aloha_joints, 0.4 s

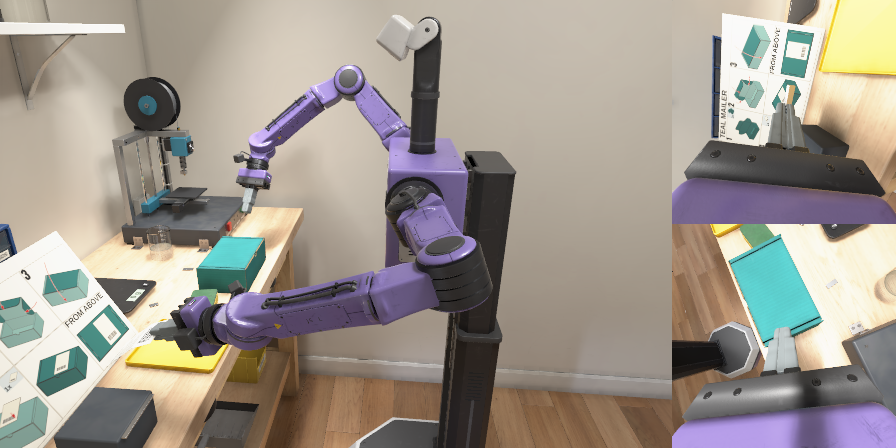R joints 144 21 8 96 32 -52 99, 558 -186 164, 14 56 -82, 97 -25 0, 0. L joints 61 106 99 115 11 -6 -6, 532 456 161, 91 -25 -33, -34 0 -94, 0. Torso joints 784. Base. Camera 121 1158 670, 11 -92 -37, -99 -12 -1
[1.073, 1.844, 1.721, 2.004, 0.201, -0.103, -0.108, 0.00, 2.513, 0.375, 0.144, 1.679, 0.552, -0.910, 1.727, 0.00, 0.784, 0.000, 0.000, 0.000]

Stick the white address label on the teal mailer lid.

[1.163, 1.624, 1.680, 2.220, 0.032, 0.397, -0.208, 0.00, 2.513, 0.375, 0.144, 1.679, 0.552, -0.910, 1.726, 0.00, 0.784, 0.000, 0.000, 0.000]
